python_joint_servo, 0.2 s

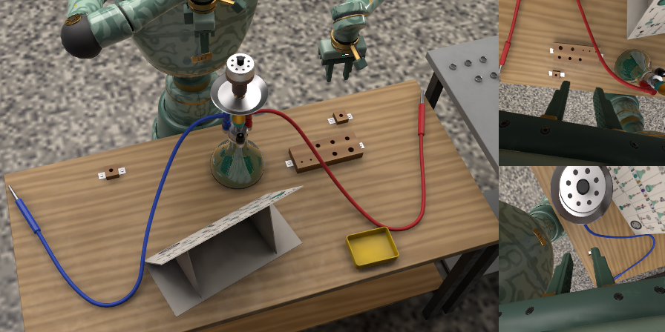R joints 107 17 -75 119 154 -124 72, 283 -27 541, 1 0 -100, 98 -21 1, 29. L joints 80 67 -73 122 130 -121 -93, 376 306 412, 0 1 -100, -14 -99 -1, 36. Torso joints 448. Base. Camera 1379 -308 1719, -51 19 -84, 31 95 3
right.servo_j([1.871, 0.293, -1.309, 2.084, 2.689, -2.160, 1.249])
right.gripper.move(0.029)
left.servo_j([1.397, 1.168, -1.266, 2.122, 2.269, -2.118, -1.616])
left.gripper.move(0.036)
torso.move(0.448)
base.move(0.000, 0.000, 0.000)

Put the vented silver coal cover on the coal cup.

right.servo_j([1.883, 0.359, -1.308, 2.159, 2.717, -2.146, 1.251])
